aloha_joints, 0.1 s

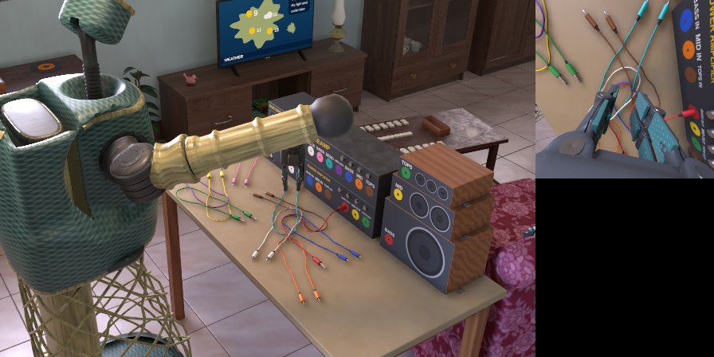R joints 114 34 52 114 100 61 15, 665 -99 142, 0 0 -100, 82 -57 0, 30. Torso joints 650. Base. Camera -526 -1670 1350, 49 70 -52, 83 -56 1
[1.987, 0.589, 0.916, 1.982, 1.749, 1.069, 0.263, 0.27, 0.650, 0.000, 0.000, 0.000]

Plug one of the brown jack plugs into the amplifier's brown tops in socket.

[1.995, 0.542, 0.906, 1.974, 1.767, 1.046, 0.597, 0.27, 0.650, 0.000, 0.000, 0.000]
